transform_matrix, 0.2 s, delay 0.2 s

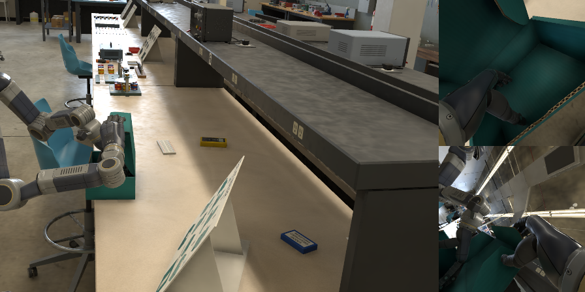R 503 -203 1096, 46 85 -26, -29 42 86, 58, tips 15 10 124, 21 85 125, 4 80 125, -12 81 121, -27 83 109. L 501 -75 899, -3 2 -100, -93 36 4, 94, tips 15 8 124, 21 -101 126, 5 -102 125, -12 -101 121, -28 -99 105. Base. Camera 279 -1758 1623, 33 88 -33, 94 -33 7
right matrix: -0.837 -0.295 0.460 0.503 0.318 0.421 0.849 -0.203 -0.444 0.858 -0.259 1.096; gripper: 0.058; thumb: 0.015 0.010 0.124; index: 0.021 0.085 0.125; middle: 0.004 0.080 0.125; ring: -0.012 0.081 0.121; little: -0.027 0.083 0.109
left matrix: -0.357 -0.933 -0.033 0.501 -0.934 0.357 0.018 -0.075 -0.005 0.037 -0.999 0.899; gripper: 0.094; thumb: 0.015 0.008 0.124; index: 0.021 -0.101 0.126; middle: 0.005 -0.102 0.125; ring: -0.012 -0.101 0.121; little: -0.028 -0.099 0.105
base: 0.000 0.000 0.000

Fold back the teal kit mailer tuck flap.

right matrix: -0.885 -0.033 0.464 0.489 0.434 0.303 0.849 -0.245 -0.169 0.952 -0.254 1.092; gripper: 0.023; thumb: 0.016 0.026 0.122; index: 0.021 0.075 0.125; middle: 0.004 0.077 0.125; ring: -0.012 0.079 0.121; little: -0.027 0.080 0.109
left matrix: -0.362 -0.927 -0.098 0.493 -0.932 0.360 0.038 -0.074 0.000 0.105 -0.994 0.885; gripper: 0.078; middle: 0.005 -0.082 0.127
